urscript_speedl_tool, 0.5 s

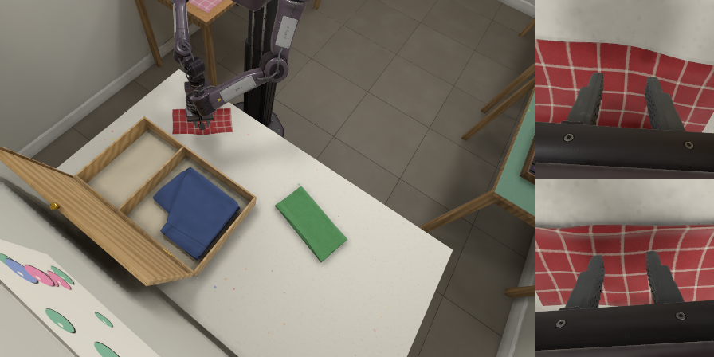R -217 1148 903, 2 99 -14, 99 0 15, 40. L -200 1147 795, -2 99 14, -99 0 -16, 40. Base. Camera 1208, 8 90 42, 100 -9 0

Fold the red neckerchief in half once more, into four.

speedl(in_tool([0.010, 0.000, 0.070, 0.00, 0.00, 0.00]), a=5) # right
rq_move(162) # right
speedl(in_tool([0.010, 0.001, 0.071, -0.01, 0.00, 0.00]), a=5) # left
rq_move(161) # left
set_base([0.000, 0.000, 0.000])
